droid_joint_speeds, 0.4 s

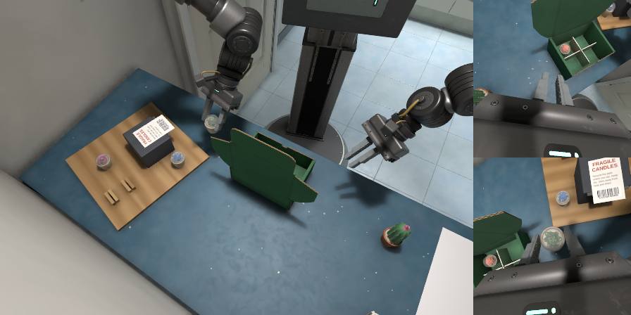R joints 114 27 -132 132 -74 -28 42, 492 -308 161, 45 -27 -85, -51 -86 0, 46. L joints 102 37 -118 118 -26 -15 -75, 539 93 175, 36 -57 -74, -85 -53 0, 16. Torso joints 806. Base. Camera 978 -73 857, -48 -17 -86, -26 97 -4

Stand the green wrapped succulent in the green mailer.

[-0.18, -0.44, 0.18, -0.43, 0.11, 0.06, -0.24, 0.60, 0.00, 0.00, 0.00, 0.00, 0.00, 0.00, 0.00, 0.86, -0.002, 0.000, 0.000, 0.000]
